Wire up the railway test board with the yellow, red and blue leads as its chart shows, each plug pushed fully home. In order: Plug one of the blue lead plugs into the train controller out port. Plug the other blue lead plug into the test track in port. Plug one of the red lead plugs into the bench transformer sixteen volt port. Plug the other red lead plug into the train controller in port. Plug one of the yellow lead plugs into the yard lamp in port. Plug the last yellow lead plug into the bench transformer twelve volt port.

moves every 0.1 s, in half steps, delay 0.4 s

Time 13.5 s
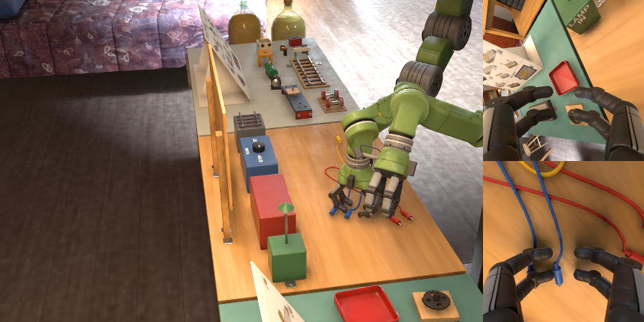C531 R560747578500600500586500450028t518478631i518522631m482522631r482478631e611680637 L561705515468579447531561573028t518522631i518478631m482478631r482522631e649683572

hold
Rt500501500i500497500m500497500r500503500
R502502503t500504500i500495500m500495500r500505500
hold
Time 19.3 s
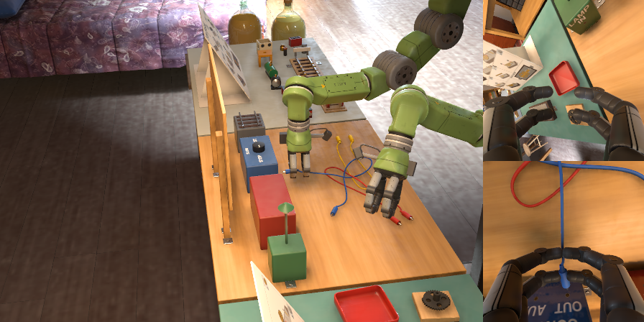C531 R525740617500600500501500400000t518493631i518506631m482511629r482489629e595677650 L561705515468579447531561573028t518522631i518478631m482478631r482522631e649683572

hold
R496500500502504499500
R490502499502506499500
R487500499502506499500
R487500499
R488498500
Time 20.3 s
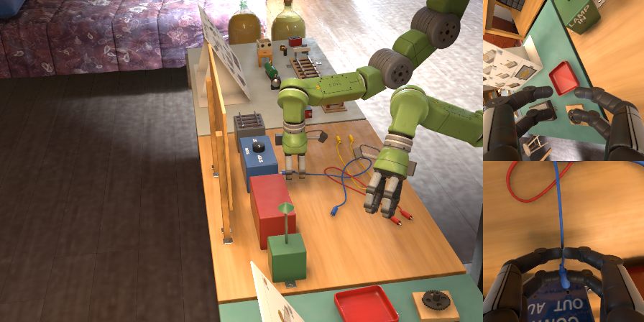C531 R522741616501600501498501400000t518493631i518506631m482511629r482489629e592675649 L561705515468579447531561573028t518522631i518478631m482478631r482522631e649683572

R484494501
R481492500m500476484
R480492499499500503500
R478492500
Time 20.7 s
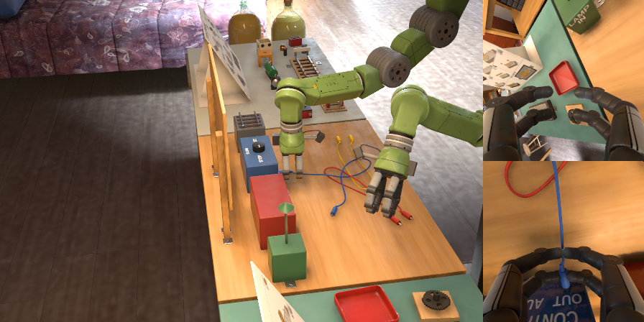C531 R521740616501600501497501400000t518493631i518506631m482511629r482489629e590674648 L561705515468579447531561573028t518522631i518478631m482478631r482522631e649683572

Rm500476483
R489494502r500525483
R494496502i500473478
hold
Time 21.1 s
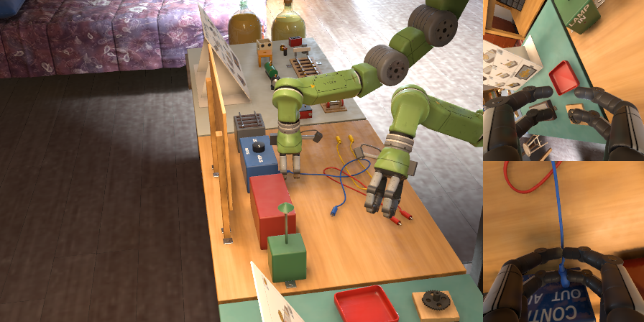C531 R519740616500600501497501400000t518493631i518506631m482511629r482489629e588672647 L561705515468579447531561573028t518522631i518478631m482478631r482522631e649683572

R494496502
Rt500519485
hold
hold
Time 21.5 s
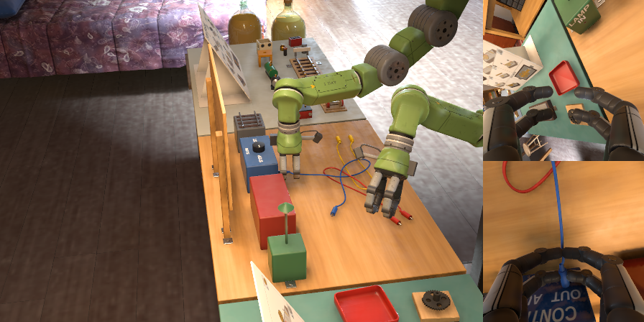C531 R519740616500600501497501400000t518493632i518506631m482511629r482489629e588672647 L561705515468579447531561573028t518522631i518478631m482478631r482522631e649683572

hold
R497498502
R500500504i500473477
R502500503
R505502504
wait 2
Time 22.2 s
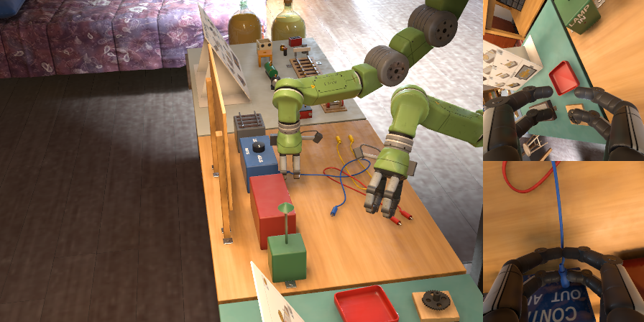C531 R519740616500600501497501400000t518493632i518506632m482511629r482489629e589673647 L561705515468579447531561573028t518522631i518478631m482478631r482522631e649683572

Rm500475483
hold
hold
hold
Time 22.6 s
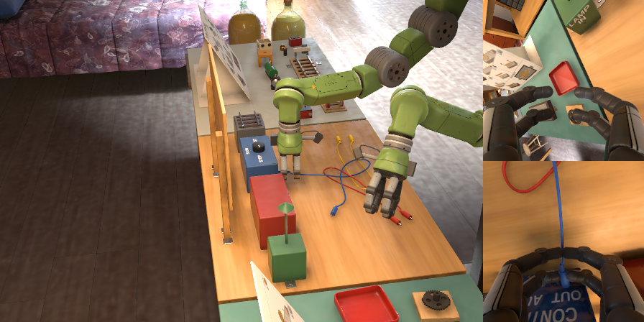C531 R519740616500600501498501400000t518493632i518506631m482511629r482489629e589673648 L561705515468579447531561573028t518522631i518478631m482478631r482522631e649683572

Ri500474478m500476484
Rt500511489i500482485m500483489r500517489
Rt500497497i500501495m500498498r500502498
Rt500487499i500515499m500510501r500491501
Rt500485500i500518500m500511501r500489501
Rm500511502r500488502
Rt500496500i500507501m500505501r500494501
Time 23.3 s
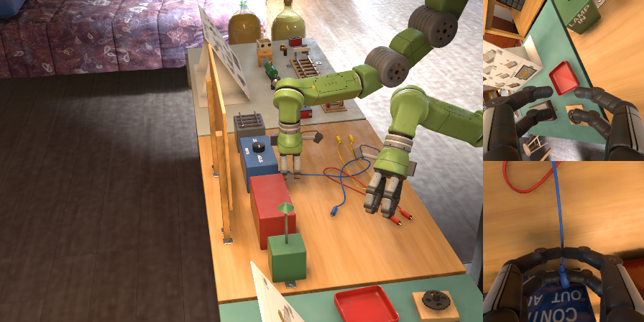C531 R519740616500600501498501400000t518492632i518505631m482511629r482489629e589673648 L561705515468579447531561573028t518522631i518478631m482478631r482522631e649683572

Ri500501501r500499501
Rm500499500r500501500
Ri500499500
hold
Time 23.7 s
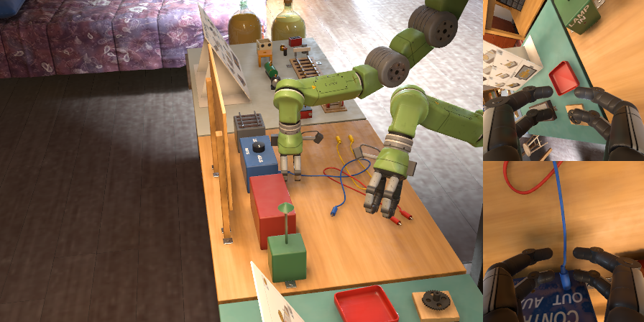C531 R519741616500600501497501400028t518478631i518522630m482522631r482478630e590674648 L561705515468579447531561573028t518522631i518478631m482478631r482522631e649683572

hold
R503498501
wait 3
R504492502
R508486502
R514476500
R519468497499498503500
R526456493498494511500
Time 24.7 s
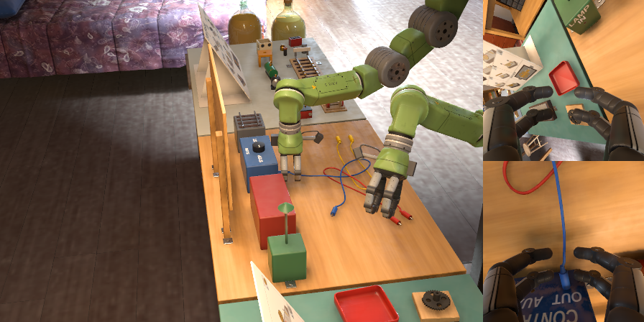C531 R519741616500600501497501400028t518478631i518522631m482522631r482478631e590674648 L561705515468579447531561573028t518522631i518478631m482478631r482522631e649683572

R536452489499488520500
R543456482499480532500
R546462475499476539500
R547472470499472543500
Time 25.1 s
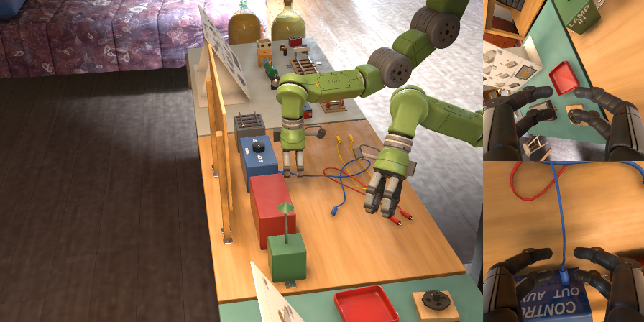C531 R521736616499600500498500400028t518478631i518522631m482522631r482478631e592675648 L561705515468579447531561573028t518522631i518478631m482478631r482522631e649683572

R545478463503472546500
R545486459506470546500
R546492456509468544500
R546500453513464539500
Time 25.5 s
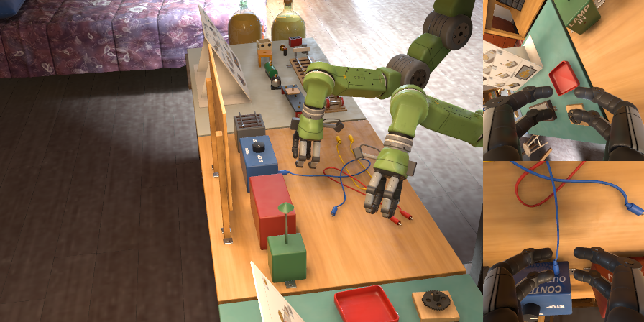C531 R529727612479598497510500401028t518478631i518522631m482522631r482478631e607682652 L561705515468579447531561573028t518522631i518478631m482478631r482522631e649683572

R544504455516462532500
R544508455520458520500
R544510457524456508500
R544514457524456494500
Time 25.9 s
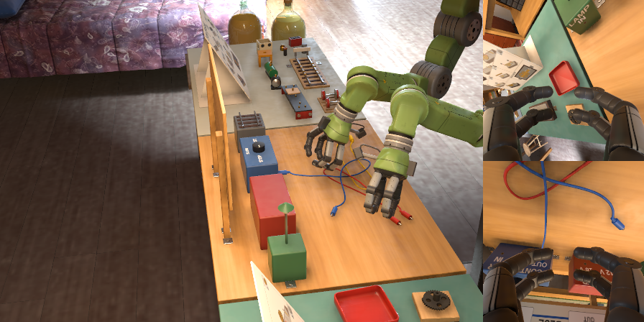C531 R537724603450586493530510405028t518478631i518522631m482522631r482478631e624689657 L561705515468579447531561573028t518522631i518478631m482478631r482522631e649683572

R543516463521458481500
R537516469518464476500
R530516480514470477500
R523512488510478482500
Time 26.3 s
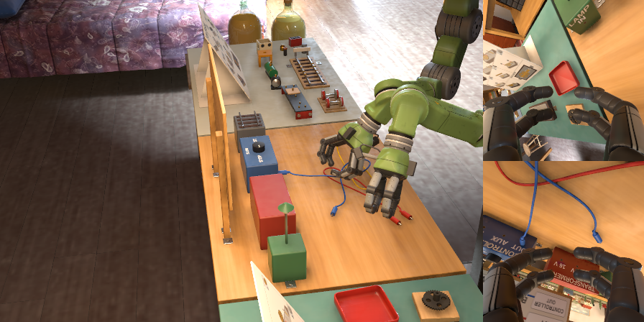C531 R546725594440579489553529420028t518478631i518522631m482522631r482478631e631691659 L561705515468579447531561573028t518522631i518478631m482478631r482522631e649683572

R516506495506486487500
hold
R504500502
hold
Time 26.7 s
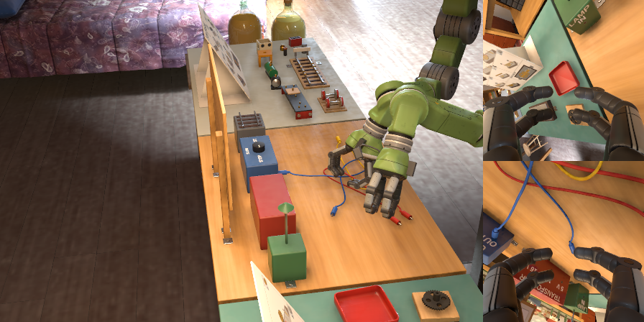C531 R554729587455588486576530442028t518478631i518522631m482522631r482478631e628689655 L561705515468579447531561573028t518522631i518478631m482478631r482522631e649683572

hold
R497502499502498496500
R493506497505498490500
R487514494507496481500
R481524493510494475500
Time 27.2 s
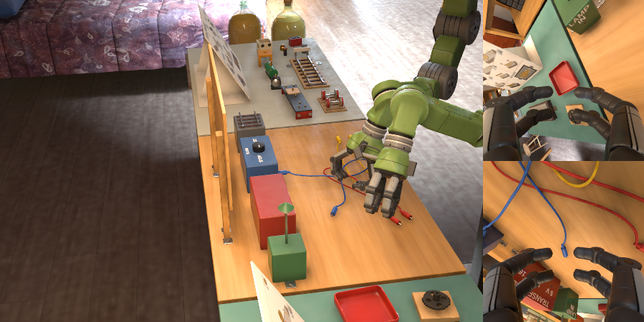C531 R556730586461591486581527447028t518478631i518522631m482522631r482478631e627689654 L561705515468579447531561573028t518522631i518478631m482478631r482522631e649683572

R478536492514494470500
R478544492513494468500
R482548495511494469500
R489546498510494472500
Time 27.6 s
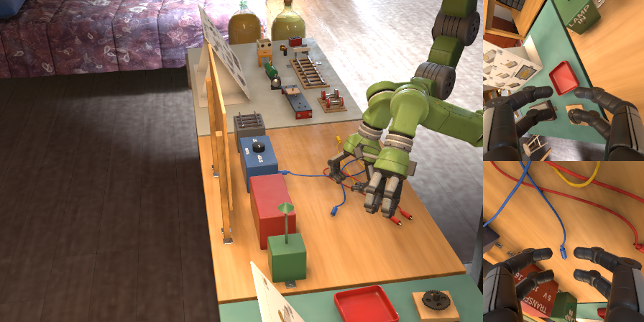C531 R555732585468594489583523449028t518478631i518522631m482522631r482478631e623687651 L561705515468579447531561573028t518522631i518478631m482478631r482522631e649683572

R496538500507496481500
R498530501502498489500
R502520503
R501512502
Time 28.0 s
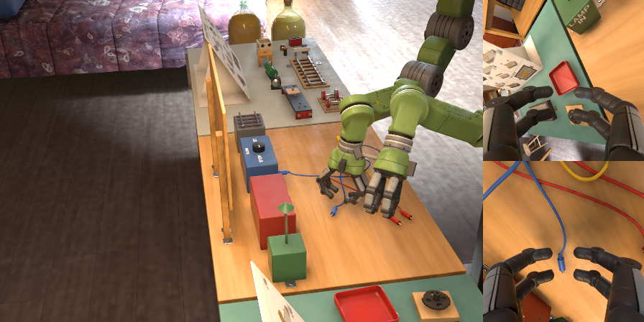C531 R551740584487599496588510454028t518478631i518522631m482522631r482478631e611681641 L561705515468579447531561573028t518522631i518478631m482478631r482522631e649683572

hold
hold
hold
Rt500502500i500498500m500497500r500502500
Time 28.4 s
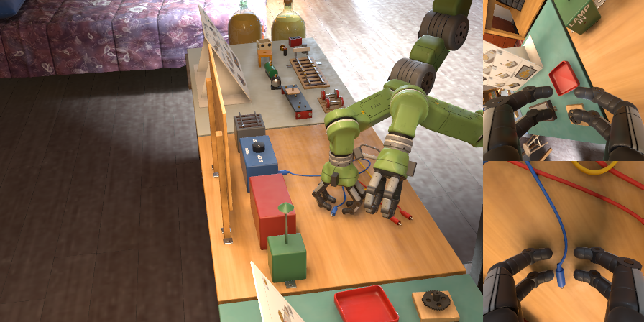C531 R550748583500600500590500457028t518478631i518522631m482522631r482478631e605678637 L561705515468579447531561573028t518522631i518478631m482478631r482522631e649683572

Rt500504500i500495500m500495500r500505500
Rt500504500
Rt500504500i500496500m500495500r500505500
Ri500496500m500496500r500504500
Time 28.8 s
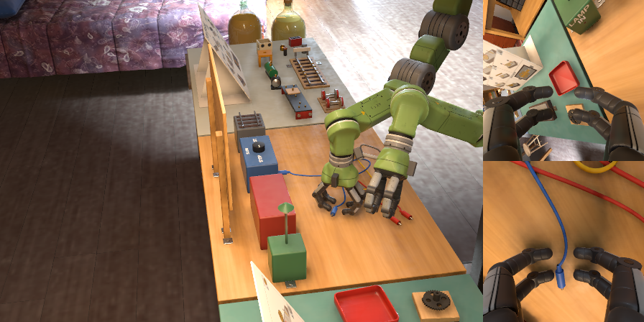C531 R550748583500600500590500457027t518478630i518521630m482522630r482478630e605678637 L561705515468579447531561573028t518522631i518478631m482478631r482522631e649683572

Rt500502501i500496501m500496501r500504501
Rt500503501i500496501m500496501r500504501
Rt500503500i500496500m500495500r500505500
Rt500504500i500495500m500498500r500501500
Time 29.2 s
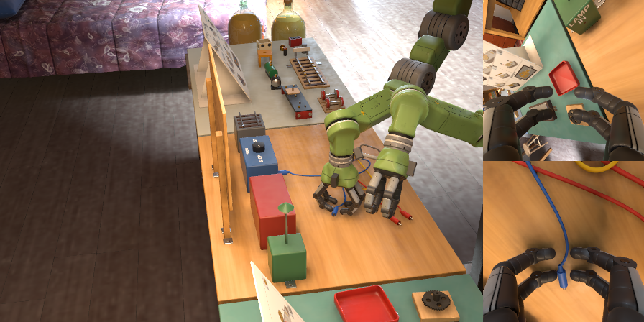C531 R550748583500600500590500457018t518483630i518517630m482516630r482483630e605678637 L561705515468579447531561573028t518522631i518478631m482478631r482522631e649683572

Rt500504500i500495500m500500499
Rt500504500i500495500m500501500
Rt500504500i500495500
Rt500504500i500495500
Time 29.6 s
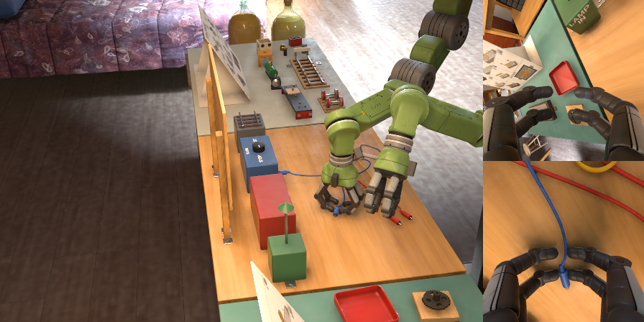C531 R550748583500600500590500457010t518486630i518512630m482513631r482486631e605678637 L561705515468579447531561573028t518522631i518478631m482478631r482522631e649683572

Rt500504500i500495500
Rt500504500i500495500
Rt500502500i500499500
Rt500506495i500489493m500489494r500511494
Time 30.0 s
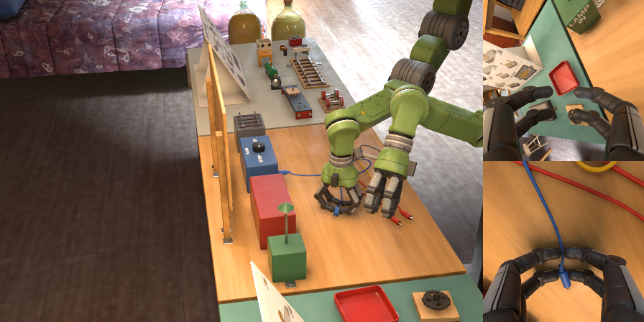C531 R550748583500600500590500457001t518491631i518508631m482514631r482486631e605678637 L561705515468579447531561573028t518522631i518478631m482478631r482522631e649683572

Rt500512490i500480485m500480487r500520487
R502504503500500500500t500517486i500474478m500474481r500526481
Rt500516488i500475480m500476483
Rm500477484r500525483
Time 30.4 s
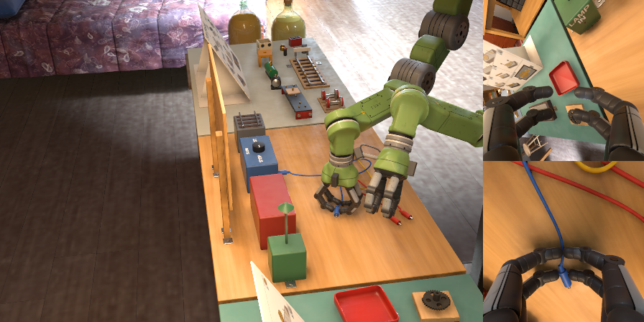C531 R550748583500600500590500457000t518492631i518507631m482514631r482486631e605678637 L561705515468579447531561573028t518522631i518478631m482478631r482522631e649683572

Ri500476481
hold
R502500503
R501492502
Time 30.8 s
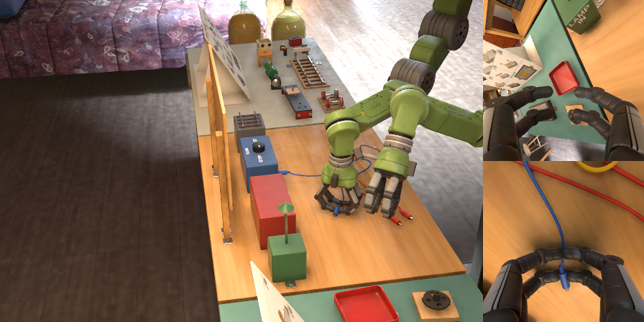C531 R550749583500600500590500457000t518493629i518506629m482511629r482488629e605678637 L561705515468579447531561573028t518522631i518478631m482478631r482522631e649683572

R499480503i500475481
R495458508499502506500
R490444518500506512500
R486432540501510521500t500517487i500475479m500476484r500525483
R482430564501516531500i500474479
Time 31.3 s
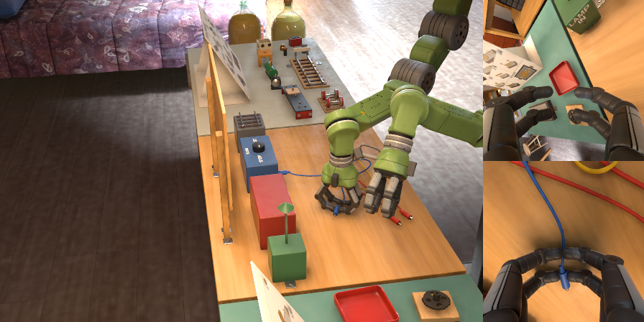C531 R550748583500600500590500457000t518493630i518506630m482511629r482488629e605678637 L561705515468579447531561573028t518522631i518478631m482478631r482522631e649683572

R480442587501522538500
R479456600498526542500
R479470604496526545500
R480478608493528545500
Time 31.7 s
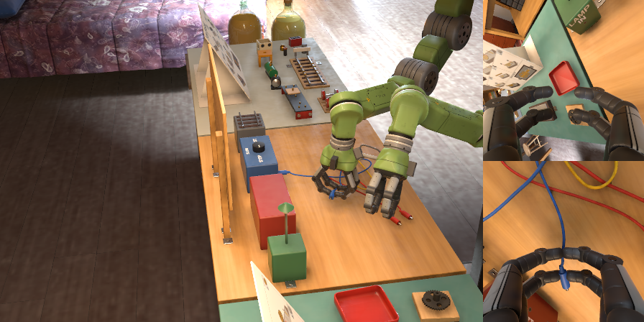C531 R547736589489599500587510452000t518493630i518506631m482511629r482488629e608679640 L561705515468579447531561573028t518522631i518478631m482478631r482522631e649683572

R480486608489530543500
R479492611486534538500
R479500611481536529500
R480502608476538518500
